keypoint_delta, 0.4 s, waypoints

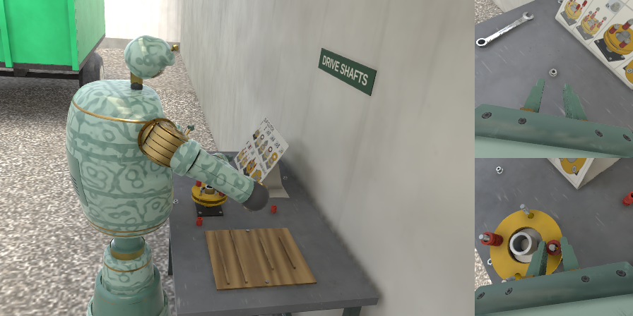R 12 777 1425, 15 80 58, 97 0 -24, 23. L -120 777 1739, 47 71 52, 74 0 -67, 33. Base. Camera 890, 4 40 91, 100 -10 0

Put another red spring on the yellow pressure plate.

R500502500485500502514501495 L500500500 B500500500
